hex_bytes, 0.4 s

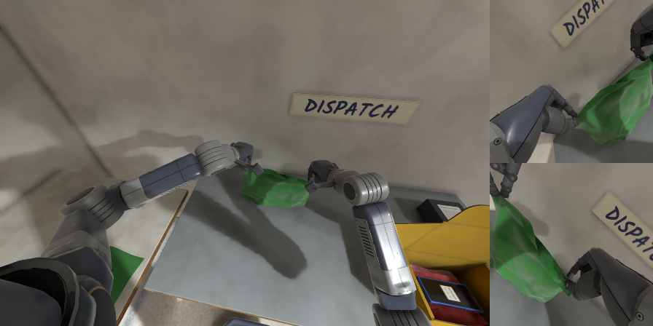R 237 474 423, -2 95 30, -9 -30 95, 0, tips 16 40 122, 17 56 124, 7 45 63, -10 43 56, -22 42 51. L 8 434 462, 12 95 27, -41 30 -86, 0, tips 15 -38 125, 17 -53 126, 6 -45 63, -10 -43 56, -22 -42 51. Base. Head 10 42. Camera 686, 0 67 74, 100 0 0

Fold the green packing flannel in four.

86161098B8C07F4805FF3800800800800800800800800800800800800800800800876A3197F74B8067F6FFF800800800800800800800800800800800800800800800800800800800800
